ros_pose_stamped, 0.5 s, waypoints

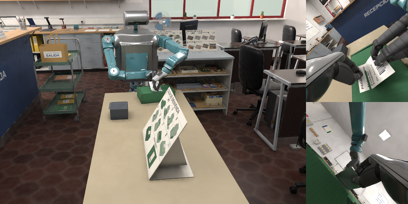R 536 92 115, 89 -6 -45, 45 14 88, 0, tips 15 40 124, 20 53 125, 3 52 126. L 613 99 91, -10 -2 -100, -35 94 2, 0, tips 13 -46 122, 21 -49 125, 4 -47 123. Base. Camera 2313 -190 715, -91 14 -39, 15 99 0
right_pose: {position: {x: 0.5362, y: 0.0918, z: 0.1153}, orientation: {x: 0.569, y: 0.632, z: 0.326, w: 0.413}}
right_gripper: {position: 0.0000}
right_thumb: {thumb_x: 0.0145, thumb_y: 0.0405, thumb_z: 0.1237}
right_index: {index_x: 0.0203, index_y: 0.0535, index_z: 0.1246}
right_middle: {middle_x: 0.0033, middle_y: 0.0524, middle_z: 0.1261}
left_pose: {position: {x: 0.6132, y: 0.0986, z: 0.0907}, orientation: {x: 0.180, y: -0.982, z: 0.000, w: 0.049}}
left_gripper: {position: 0.0000}
left_thumb: {thumb_x: 0.0132, thumb_y: -0.0460, thumb_z: 0.1220}
left_index: {index_x: 0.0210, index_y: -0.0485, index_z: 0.1247}
left_middle: {middle_x: 0.0038, middle_y: -0.0472, middle_z: 0.1232}
base: {forward: 0.0000, left: 0.0000, turn_left: 0.000}

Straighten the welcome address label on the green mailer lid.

right_pose: {position: {x: 0.5394, y: 0.0929, z: 0.1219}, orientation: {x: 0.569, y: 0.632, z: 0.326, w: 0.412}}
right_gripper: {position: 0.0333}
right_thumb: {thumb_x: 0.0156, thumb_y: 0.0182, thumb_z: 0.1237}
right_index: {index_x: 0.0209, index_y: 0.0717, index_z: 0.1250}
right_middle: {middle_x: 0.0038, middle_y: 0.0695, middle_z: 0.1250}
left_pose: {position: {x: 0.6129, y: 0.1001, z: 0.0861}, orientation: {x: 0.179, y: -0.983, z: -0.002, w: 0.048}}
left_gripper: {position: 0.0006}
left_thumb: {thumb_x: 0.0166, thumb_y: -0.0599, thumb_z: 0.1146}
left_index: {index_x: 0.0205, index_y: -0.0379, index_z: 0.1197}
left_middle: {middle_x: 0.0038, middle_y: -0.0446, middle_z: 0.1221}
base: {forward: 0.0003, left: 0.0000, turn_left: 0.000}
